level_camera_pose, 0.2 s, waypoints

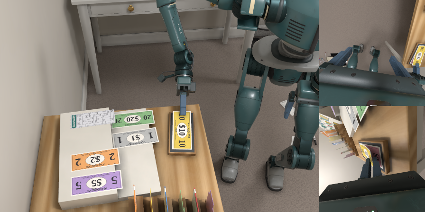R 81 988 836, -3 51 -86, 1 86 51, 8. L 426 791 652, 0 100 0, -98 0 20, 110. Base. Camera 1809, 0 75 66, 100 0 0
R520747459497551414501586551008 L607698413500600500402500520110 B500500500

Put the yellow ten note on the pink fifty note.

R520747459497551414501586551013
